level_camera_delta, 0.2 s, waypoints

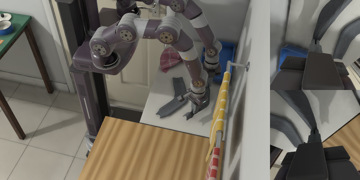R 245 1205 920, 2 100 0, 56 -1 -83, 3. L 336 1204 1089, 1 99 -11, -100 1 3, 4. Base. Camera 2070, -3 75 66, 100 4 0

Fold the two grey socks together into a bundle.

R463500516500497501497 L456501517501497501499 B500500500
